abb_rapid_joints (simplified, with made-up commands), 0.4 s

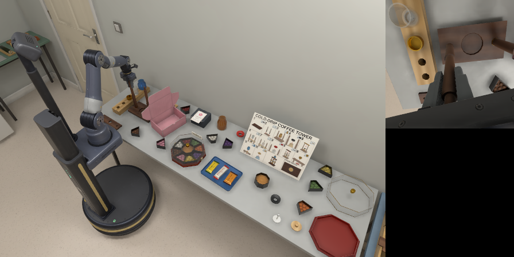R joints -18 37 81 0 61 9, 517 147 243, 0 0 -100, 16 -99 0, 19. Torso joints 513. Base. Camera -489 -1210 1476, 54 42 -73, 58 -81 -4
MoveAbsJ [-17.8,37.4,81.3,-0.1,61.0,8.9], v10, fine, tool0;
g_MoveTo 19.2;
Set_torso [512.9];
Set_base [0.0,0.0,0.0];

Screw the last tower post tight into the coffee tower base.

MoveAbsJ [-18.1,37.4,81.6,-0.7,60.8,64.9], v10, fine, tool0;
g_MoveTo 0.1;
